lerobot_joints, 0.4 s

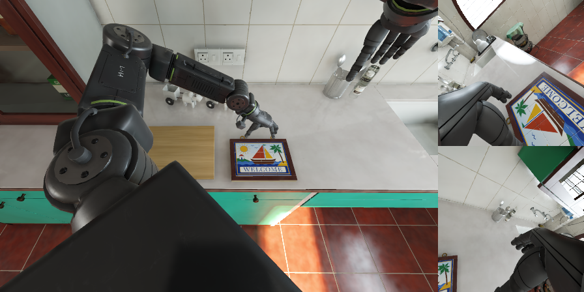R joints 137 -1 -116 80 105 -67 76, 529 93 467, 0 0 -100, 100 0 0, 81, tips 13 -10 103, 18 89 104, 3 90 105, -11 90 102, -24 88 86. L joints 94 64 -121 108 80 -26 3, 496 240 145, 1 -1 -100, -73 69 -1, 81, tips 12 11 103, 20 -89 104, 5 -90 105, -8 -34 55, -18 -33 50. Torso joints 812. Base. Head 46 55. Camera 104 54 658, 40 41 -82, 72 -70 0
{"right_j1.pos": 136.8, "right_j2.pos": -1.3, "right_j3.pos": -115.6, "right_j4.pos": 79.6, "right_j5.pos": 105.3, "right_j6.pos": -67.0, "right_j7.pos": 75.6, "right_grip.pos": 100, "right_thumb_x.pos": 12.5, "right_thumb_y.pos": -10.3, "right_thumb_z.pos": 103.3, "right_index_x.pos": 17.8, "right_index_y.pos": 89.0, "right_index_z.pos": 104.3, "right_middle_x.pos": 3.3, "right_middle_y.pos": 89.6, "right_middle_z.pos": 105.3, "right_ring_x.pos": -10.6, "right_ring_y.pos": 89.9, "right_ring_z.pos": 102.2, "right_little_x.pos": -23.7, "right_little_y.pos": 87.8, "right_little_z.pos": 85.8, "left_j1.pos": 94.2, "left_j2.pos": 64.5, "left_j3.pos": -121.1, "left_j4.pos": 108.0, "left_j5.pos": 80.4, "left_j6.pos": -25.9, "left_j7.pos": 3.0, "left_grip.pos": 100, "left_thumb_x.pos": 12.3, "left_thumb_y.pos": 10.9, "left_thumb_z.pos": 103.0, "left_index_x.pos": 20.0, "left_index_y.pos": -89.0, "left_index_z.pos": 104.3, "left_middle_x.pos": 5.3, "left_middle_y.pos": -89.8, "left_middle_z.pos": 105.1, "left_ring_x.pos": -8.4, "left_ring_y.pos": -33.8, "left_ring_z.pos": 55.4, "left_little_x.pos": -17.8, "left_little_y.pos": -32.8, "left_little_z.pos": 49.6, "t1.pos": 812.0, "forward.pos": 0.0, "left.pos": 0.0, "turn_left.pos": 0.0, "pan.pos": 45.9, "tilt.pos": 55.0}

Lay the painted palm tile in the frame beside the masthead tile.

{"done": true}
